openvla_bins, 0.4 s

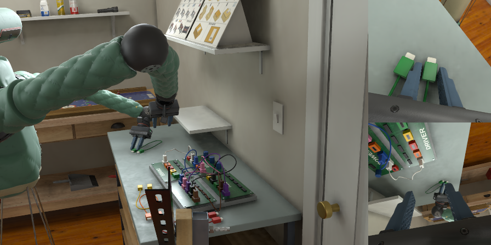R -89 4 1689, -12 60 79, -97 11 -23, 49. L -257 136 2202, -28 87 -40, -89 -8 44, 26. Base. Camera 745, -5 -96 -28

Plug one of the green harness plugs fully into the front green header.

128 128 128 128 128 128 113 128 129 128 128 128 126 0 128 128 128
